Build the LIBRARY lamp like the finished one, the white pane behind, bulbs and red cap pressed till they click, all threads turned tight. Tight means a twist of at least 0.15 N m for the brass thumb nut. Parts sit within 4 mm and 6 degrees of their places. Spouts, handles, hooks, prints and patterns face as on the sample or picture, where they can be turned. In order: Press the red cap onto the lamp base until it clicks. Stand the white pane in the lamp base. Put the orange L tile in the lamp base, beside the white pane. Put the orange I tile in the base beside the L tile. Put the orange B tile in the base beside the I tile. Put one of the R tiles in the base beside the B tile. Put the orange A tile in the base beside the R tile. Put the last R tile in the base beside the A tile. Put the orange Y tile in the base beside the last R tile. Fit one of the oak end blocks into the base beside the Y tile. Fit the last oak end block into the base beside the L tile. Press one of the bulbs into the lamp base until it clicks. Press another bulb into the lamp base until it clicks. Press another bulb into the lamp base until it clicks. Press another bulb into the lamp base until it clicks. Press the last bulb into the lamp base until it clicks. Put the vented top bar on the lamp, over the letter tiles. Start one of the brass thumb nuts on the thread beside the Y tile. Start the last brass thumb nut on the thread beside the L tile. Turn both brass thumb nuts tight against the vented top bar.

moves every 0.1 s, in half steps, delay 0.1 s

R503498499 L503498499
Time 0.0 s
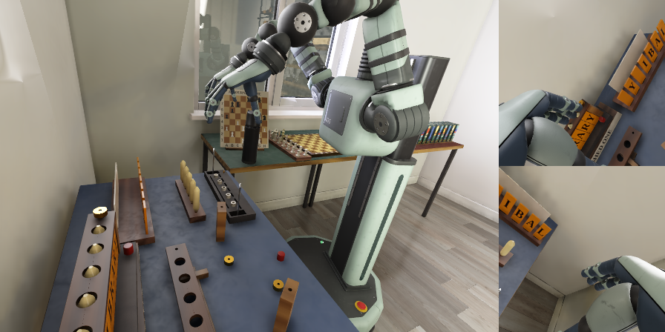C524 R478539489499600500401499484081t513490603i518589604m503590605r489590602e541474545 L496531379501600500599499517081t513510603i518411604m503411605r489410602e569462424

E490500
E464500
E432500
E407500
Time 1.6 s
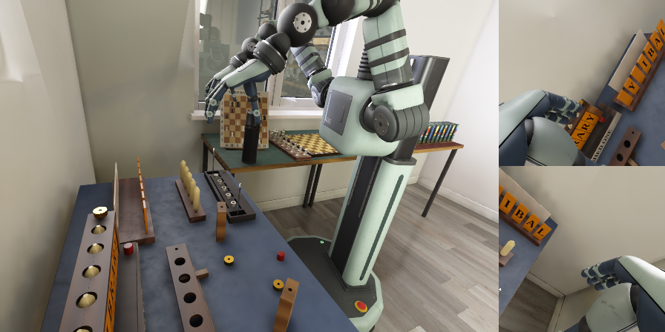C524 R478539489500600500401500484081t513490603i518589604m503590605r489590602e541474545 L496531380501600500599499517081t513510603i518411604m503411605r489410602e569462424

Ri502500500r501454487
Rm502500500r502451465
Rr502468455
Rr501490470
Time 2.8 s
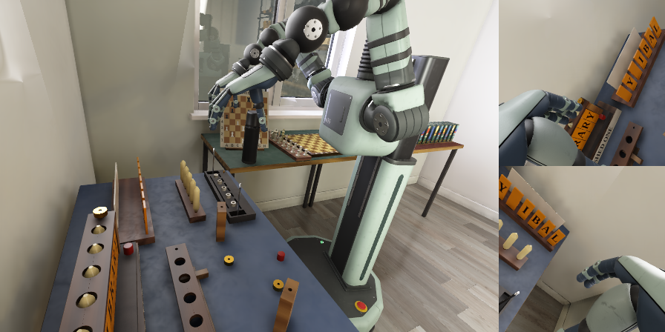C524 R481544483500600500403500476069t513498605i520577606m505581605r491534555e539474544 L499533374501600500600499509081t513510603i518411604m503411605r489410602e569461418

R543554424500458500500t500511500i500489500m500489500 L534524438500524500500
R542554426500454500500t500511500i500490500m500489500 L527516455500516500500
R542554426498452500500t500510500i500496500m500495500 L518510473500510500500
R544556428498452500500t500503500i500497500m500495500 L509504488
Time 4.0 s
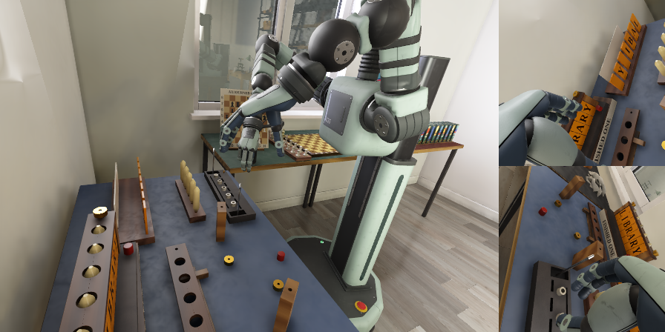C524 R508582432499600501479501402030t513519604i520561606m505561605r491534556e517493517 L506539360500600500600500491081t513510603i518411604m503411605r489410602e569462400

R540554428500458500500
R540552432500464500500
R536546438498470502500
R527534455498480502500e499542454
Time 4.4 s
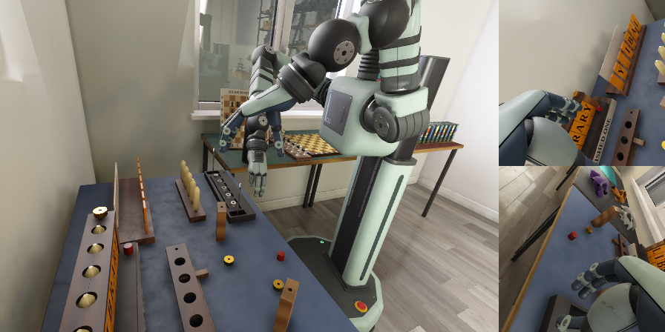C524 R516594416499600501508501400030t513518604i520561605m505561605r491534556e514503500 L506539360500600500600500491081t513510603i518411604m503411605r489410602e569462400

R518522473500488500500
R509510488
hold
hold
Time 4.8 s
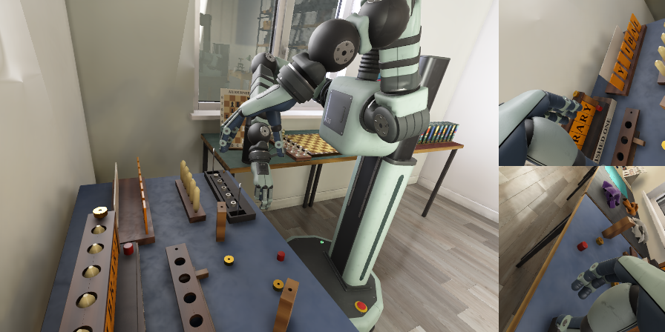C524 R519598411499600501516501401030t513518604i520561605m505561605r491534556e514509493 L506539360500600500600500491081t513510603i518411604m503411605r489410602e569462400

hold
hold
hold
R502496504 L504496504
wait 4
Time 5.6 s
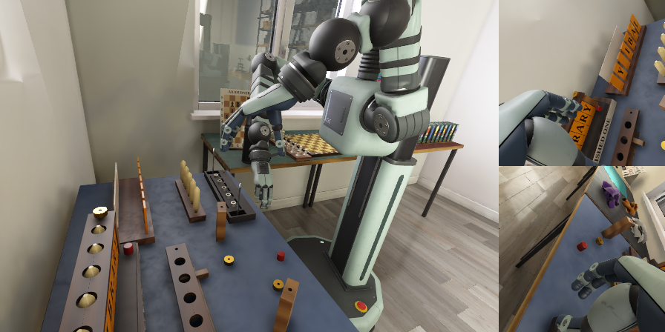C524 R519598411499600500516501401030t513518604i520561605m505561605r491534556e514509493 L506538360500600500600500491081t513510603i518411604m503411605r489410602e569461401

B502502506
B506507520
B511515537
B514521552
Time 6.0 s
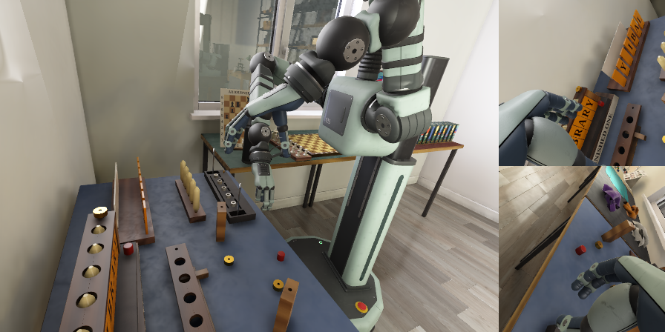C524 R520598406499600500520500402030t513518604i520561605m505561605r491534556e513509489 L509538355500600500600500495081t513510603i518411604m503411605r489410602e570462398

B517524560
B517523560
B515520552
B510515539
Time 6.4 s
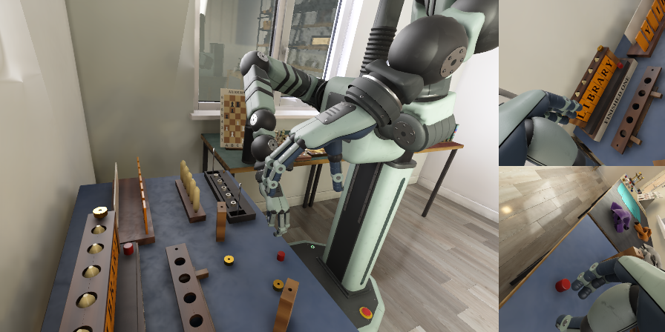C524 R527598380499600501537501407030t513518604i520561605m505561605r491534556e505509462 L525539327500600501599500512081t513510603i518411604m503411605r489410602e577462382

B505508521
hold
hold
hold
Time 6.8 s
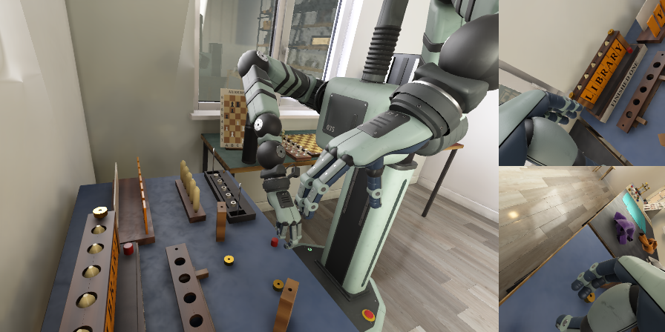C524 R530598373498600500542501409030t513518604i520561605m505561605r491534556e504509450 L531538320500600500598500517081t513510603i518411604m503411605r489410602e582461376

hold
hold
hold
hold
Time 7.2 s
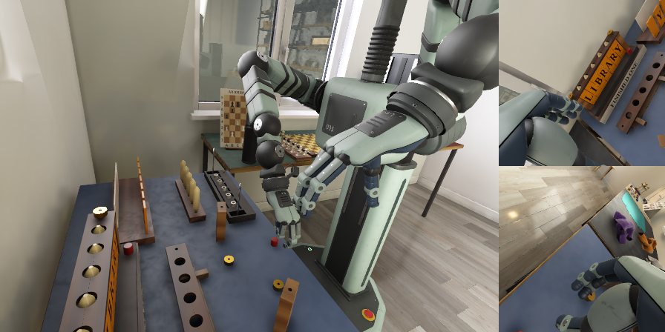C524 R530598373499600500542501409030t513518604i520561605m505561605r491534556e504509451 L531539320500600501599500517081t513510603i518411604m503411605r489410602e582462376

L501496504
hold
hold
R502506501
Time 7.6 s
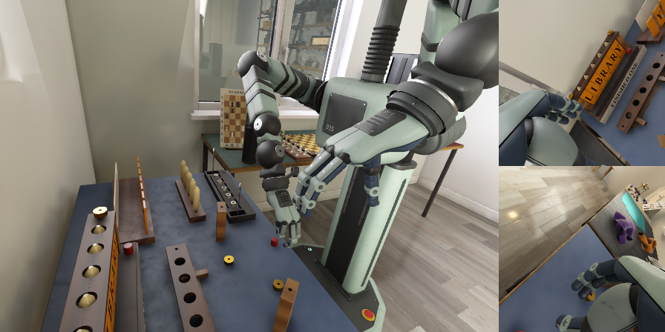C524 R530598373499600500542501409030t513518604i520561605m505561605r491534556e504509451 L531538320500600500599500517081t513510603i518411604m503411605r489410602e582462376

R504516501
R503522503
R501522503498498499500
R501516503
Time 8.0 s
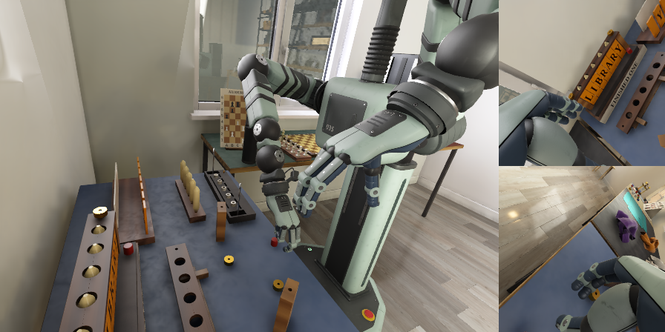C524 R531602373499600500542500409030t513518604i520561605m505561605r491534556e504511450 L531538320500600500599500517081t513510603i518411604m503411605r489410602e582462376

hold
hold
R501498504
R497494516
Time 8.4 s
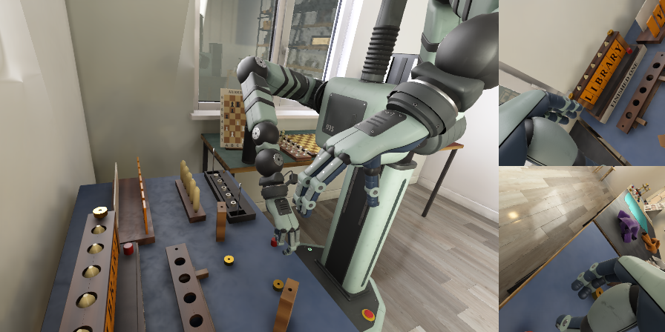C524 R531603373499600499542500409030t513518604i520561605m505561605r491534556e504513449 L531538320500600500599500517081t513510603i518411604m503411605r489410602e582462376

R494490532
R492488550
R490490560
R491504546
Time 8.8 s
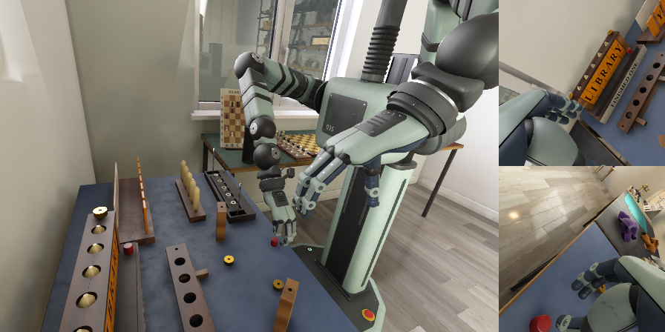C524 R529602379499600499542500409030t513518604i520561605m505561605r491534556e501510454 L531539320500600500599500517081t513510603i518411604m503411605r489410602e582462376

R497518522
R502516507
R501506503
hold
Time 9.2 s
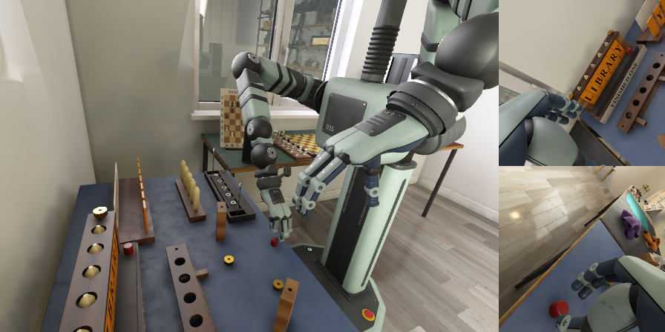C524 R528604385499600499542500409030t513518604i520561605m505561605r491534556e499510458 L531539320500600500599500517081t513510603i518411604m503411605r489410602e582462376

hold
R499512502
R499524502
R499526502
R501520503
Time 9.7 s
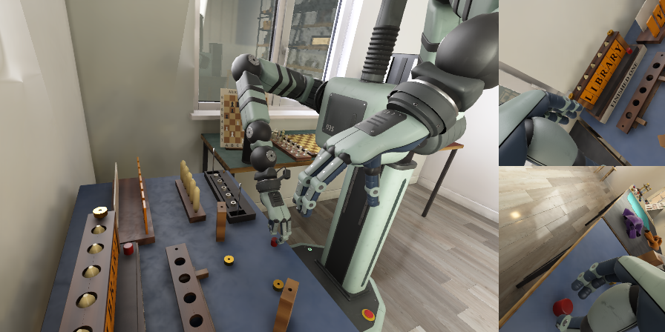C524 R528607385499600500543500409030t513518604i520561605m505561605r491534556e499512457 L531538320500600500599500517081t513510603i518411604m503411605r489410602e582462376

R501510503
hold
hold
hold
Rt500504500i500497500m500496500
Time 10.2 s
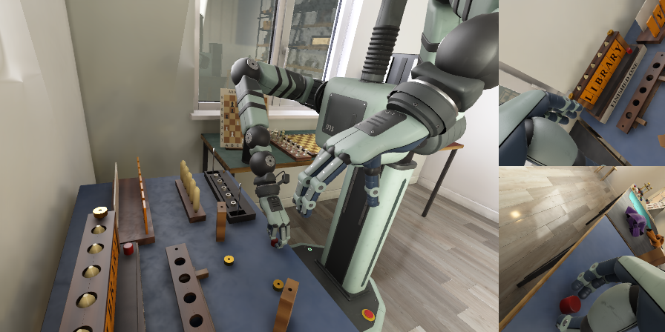C524 R528610385499600499543500409030t513518604i520561605m505561605r491534556e499514456 L531538320500600500599500517081t513510603i518411604m503411605r489410602e582462376

Rt500505500i500495500m500495500
Rt500505500m500495500
Rt500505500i500495500m500495500
Rt500504500i500495500m500495500
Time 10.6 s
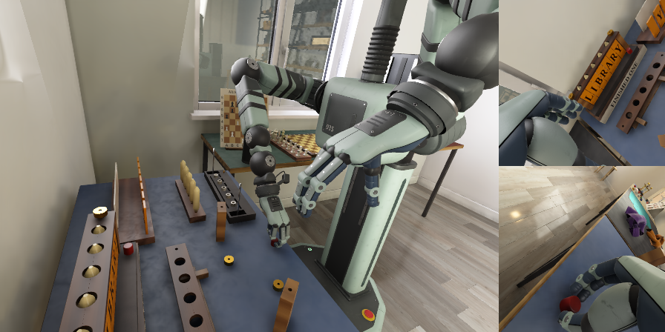C524 R528610385499600499543500409022t513522604i520557605m505557605r491534556e499514456 L531538320500600500599500517081t513510603i518411604m503411605r489410602e582462376

Rt500504500i500495500m500495500
Rt500504500i500495500m500495500
Rt500499500i500495500m500499500
Ri500495500m500500499
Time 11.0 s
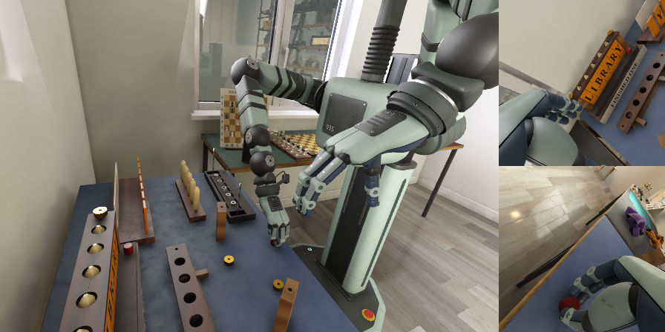C524 R528610385499600499543500409013t513526605i520551605m505552606r491534556e499514456 L531538320500600500599500517081t513510603i518411604m503411605r489410602e582462376

Ri500495500
Rt500505499i499499499m500497499
R501500503t501510498i499499499m500495499r500500498
Rt501509498m500496499
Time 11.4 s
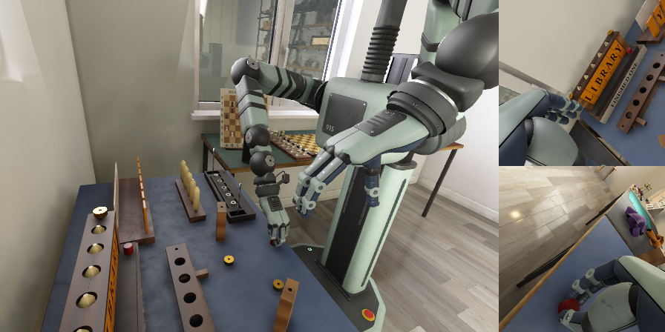C524 R528610385499600499543500409012t513525605i520548605m505551605r491534556e499514456 L531538320500600500599500517081t513510603i518411604m503411605r489410602e582462376

Ri500497499r500500497
R501496503t500508498i499496499
R501488503t500509498m500495498r500500498
R499480502r500500498e497494508
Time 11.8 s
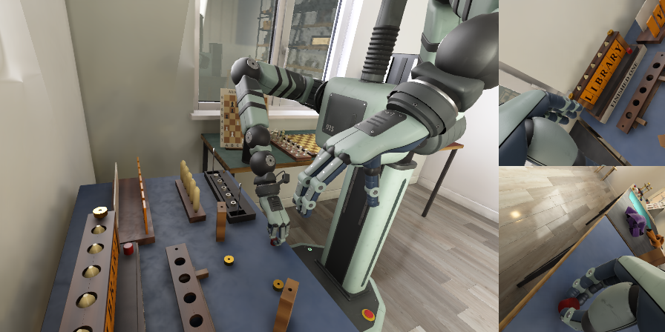C524 R528609385499600499543500409011t513526605i520548605m506551605r491534553e499514457 L531538320500600500599500517081t513510603i518411604m503411605r489410602e582462376

R499478502r500500498
R501484503
R502492501m499495498r500500498
hold
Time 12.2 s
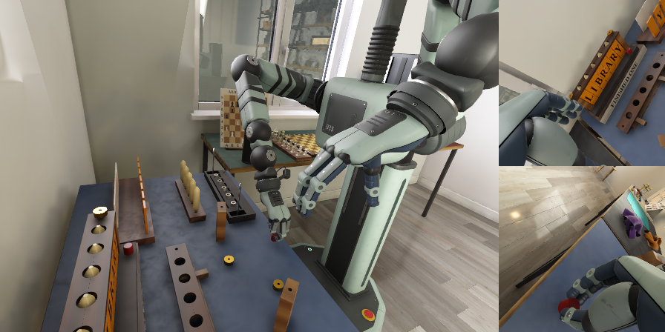C524 R528606385499600499543500409011t513526605i520548605m506551605r491534551e499512458 L531538320500600500599500517081t513510603i518411604m503411605r489410602e582462376

hold
Rr500501498
R497494509
R491486520
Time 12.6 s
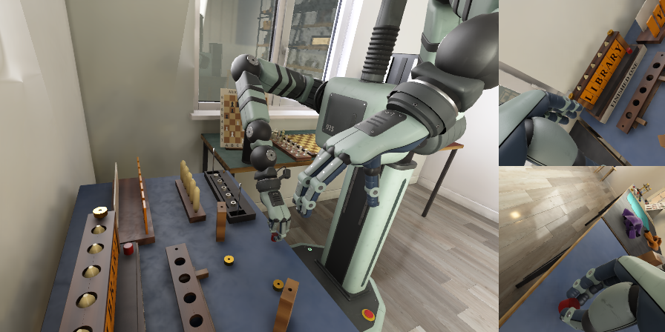C524 R528606385499600499543500409011t513526605i520548606m505551605r491535548e499512458 L531538320500600500599500517081t513510603i518411604m503411605r489410602e582462376

R482482540
R472480564
R464480583500502500500
R459482590
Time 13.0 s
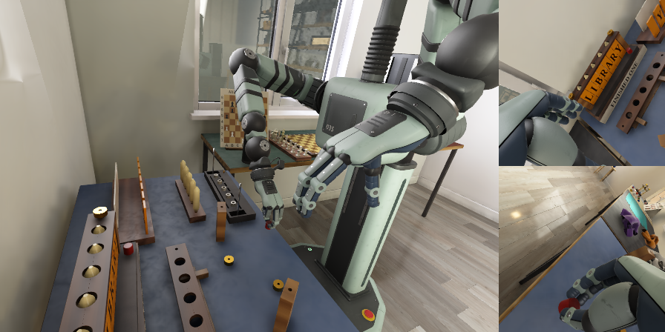C524 R523602395498600499542500409011t513526605i520548606m505551605r491535547e496508466 L531539320500600500599500517081t513510603i518411604m503411605r489410602e582462376

R459486592e486484590
R459488592501500503500e491486594
R458488593501502503500
R460488592
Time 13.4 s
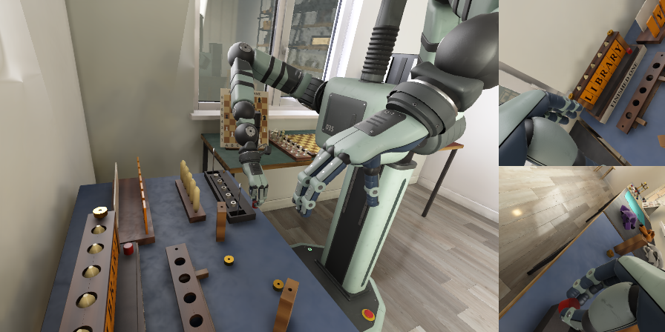C524 R513599415497600499541501409011t513526605i520548606m505551605r491535547e494504486 L531538320500600500599500517081t513510603i518411604m503411605r489410602e582462376

R459488592
R459490592500502500500
R459492592
R459492592
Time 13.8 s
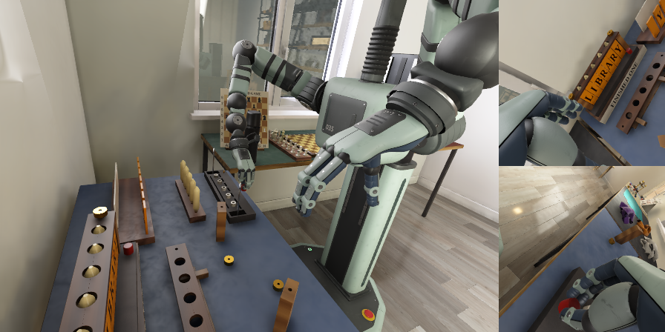C524 R504597435497600499540500408011t513526605i520548606m505551605r491535547e496501506 L531538320500600500599500517081t513510603i518411604m503411605r489410602e582462376

R457492591501500503500e531502582
R457492591r500501500
R459494592t500510497m500494497
R459496592502502501500t500511496i499495498m500493497
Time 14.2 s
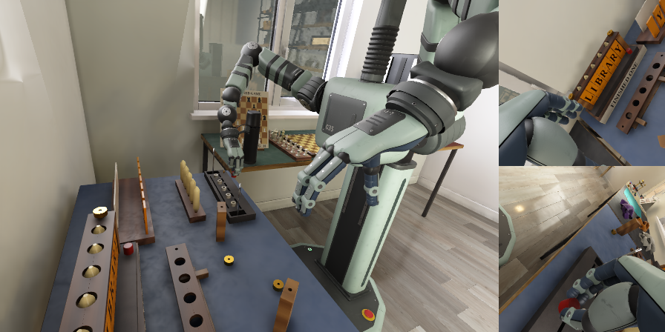C524 R496596452497600499540501408011t513526605i520548606m505551605r491535547e503501524 L531538320500600500599500517081t513510603i518411604m503411605r489410602e582462376

R461502584
R466508571r500500499
R477516549t501510498i500497499m500494498
R490522522499500502500t501508498i500498499m500495498
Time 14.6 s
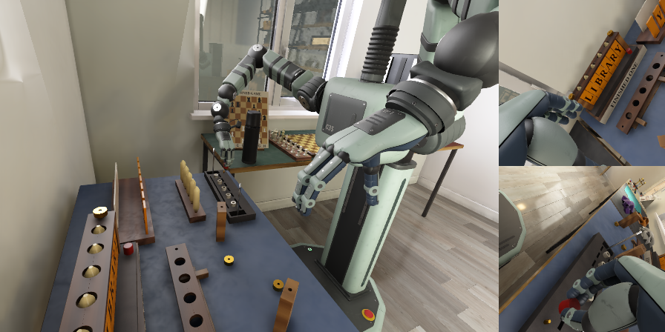C524 R486596472497600500539501408010t512526604i519548605m505551605r491536547e510502534 L531538320500600500599500517081t513510603i518411604m503411605r489410602e582462376

R501520504
R502510501r500500501
Rt500508498
hold
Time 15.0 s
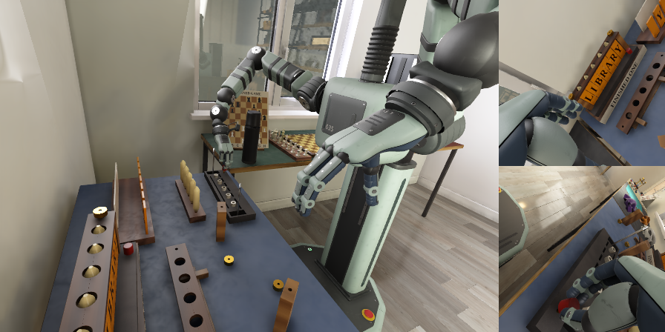C524 R485600474496600499539501408011t513526605i520548605m505551605r491536547e509504535 L531538320500600500599500517081t513510603i518411604m503411605r489410602e582462376

R503498499
hold
R503498499
R503498497
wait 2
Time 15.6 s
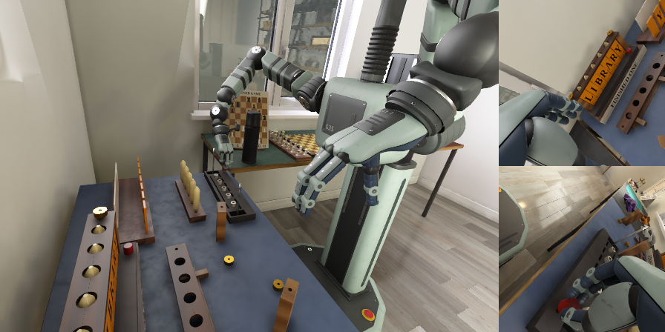C524 R486600473496600500539501408011t513526605i520548605m505551605r491536547e509504535 L531538320500600500599500517081t513510603i518411604m503411605r489410602e582462376

hold
R502500501
R501500503499500502500
R499500502
hold
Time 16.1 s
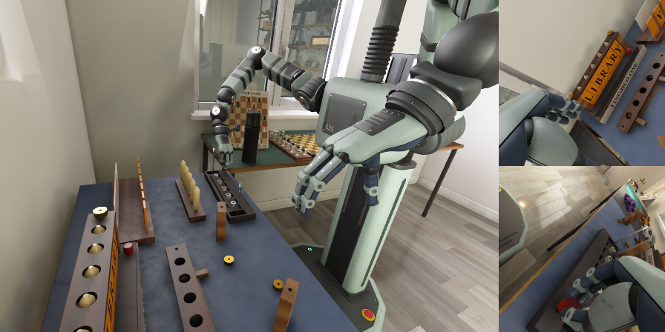C524 R485600473495600499539501408011t513526605i520548605m505551605r491536547e509504535 L531538320500600500599500517081t513510603i518411604m503411605r489410602e582462376

hold
R502500501502500501500
R502502501501500503500
R502506501
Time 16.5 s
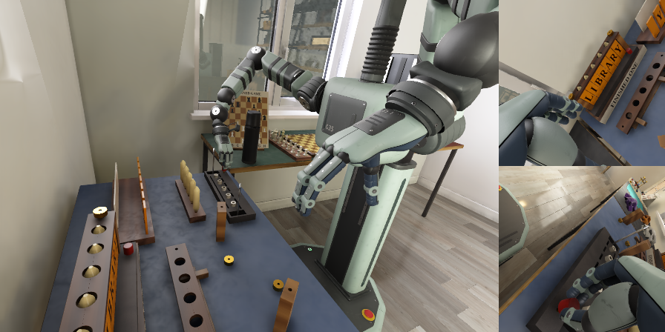C524 R485600473495600500539502408011t513526605i520548605m505551605r491536547e509504535 L531538320500600500599500517081t513510603i518411604m503411605r489410602e582462376

R502508501
R502508501
R502508501
hold
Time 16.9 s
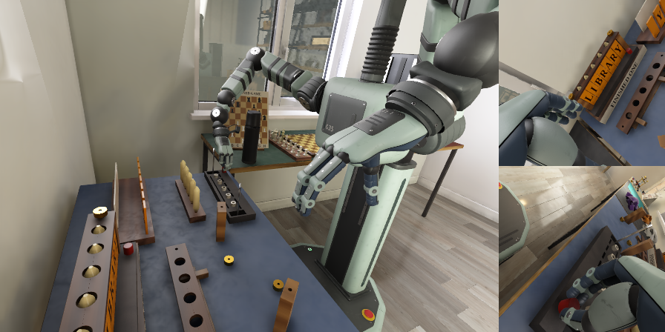C524 R485602474494600500539502408011t513526605i520548605m505551605r491536547e508505534 L531538320500600500599500517081t513510603i518411604m503411605r489410602e582462376

hold
hold
R502504501t501513496i499496499m499492496
R500510500t501517494i499494498m499490495
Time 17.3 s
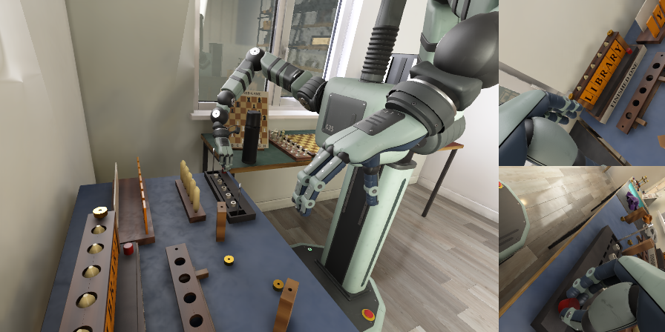C524 R485603474494600500539502408011t513526605i520548605m505551605r491536547e508505534 L531538320500600500599500517081t513510603i518411604m503411605r489410602e582462376

R500512500
R502514501t501519493i499493497m500490495
R502518501t502521492i498492497m500489495r500500499
R500520500t502524490m500489495
